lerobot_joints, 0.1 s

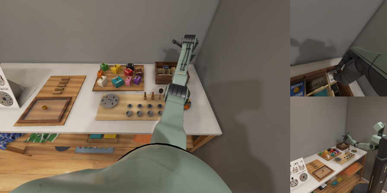R joints -1 63 51 -9 -77 30, 924 15 99, 8 16 -98, 90 -44 0, 4, tips 19 39 149, 21 70 151, 8 53 78, -13 45 74. Torso joints 471. Base. Head 20 52. Camera 101 26 624, 58 22 -78, 35 -94 0
{"j1.pos": -1.2, "j2.pos": 63.3, "j3.pos": 50.7, "j4.pos": -8.8, "j5.pos": -76.8, "j6.pos": 29.7, "grip.pos": 3, "thumb_x.pos": 19.0, "thumb_y.pos": 38.5, "thumb_z.pos": 148.6, "index_x.pos": 21.3, "index_y.pos": 70.3, "index_z.pos": 150.5, "middle_x.pos": 8.3, "middle_y.pos": 52.9, "middle_z.pos": 77.6, "ring_x.pos": -13.4, "ring_y.pos": 44.6, "ring_z.pos": 74.3, "t1.pos": 470.5, "forward.pos": 0.0, "left.pos": 0.0, "turn_left.pos": 0.0, "pan.pos": 20.4, "tilt.pos": 51.5}

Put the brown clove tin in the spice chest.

{"j1.pos": -1.6, "j2.pos": 64.2, "j3.pos": 54.3, "j4.pos": -5.5, "j5.pos": -80.9, "j6.pos": 23.3, "grip.pos": 13, "thumb_x.pos": 19.0, "thumb_y.pos": 32.5, "thumb_z.pos": 148.6, "index_x.pos": 20.5, "index_y.pos": 79.1, "index_z.pos": 149.6, "middle_x.pos": 8.3, "middle_y.pos": 52.9, "middle_z.pos": 82.6, "ring_x.pos": -13.4, "ring_y.pos": 47.6, "ring_z.pos": 78.3, "t1.pos": 470.5, "forward.pos": 0.0, "left.pos": 0.0, "turn_left.pos": 0.0, "pan.pos": 20.3, "tilt.pos": 51.5}
